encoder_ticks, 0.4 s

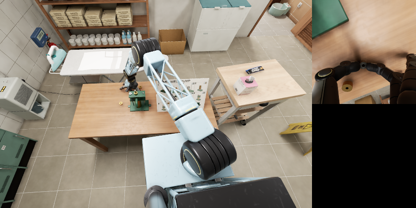R joints -19 77 6 72 -8 27 -31, 783 311 806, 5 6 -100, 54 84 8, 14, tips 0 -21 158, 30 118 162, 0 16 159, -30 119 162. Torso joints 748. Base. Camera 5 194 1882, 49 -7 -87, -15 -99 0
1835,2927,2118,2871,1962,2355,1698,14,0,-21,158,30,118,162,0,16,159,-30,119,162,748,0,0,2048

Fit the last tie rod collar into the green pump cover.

1837,2894,2119,2900,1962,2359,1699,0,0,-15,155,30,106,171,0,6,155,-30,106,170,748,0,0,2048
